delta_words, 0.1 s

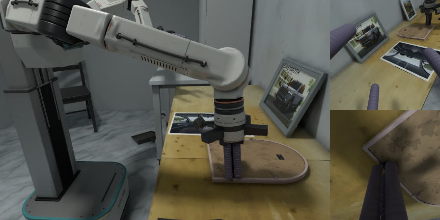R 145 348 457, 7 99 -11, -6 12 99, 8. L 55 131 1081, 60 14 -79, -80 5 -60, 116. Camera 376, -2 36 93, 100 5 0

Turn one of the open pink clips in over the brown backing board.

R left 2 down 10 away 3 ccw 10 close 8 L right 1
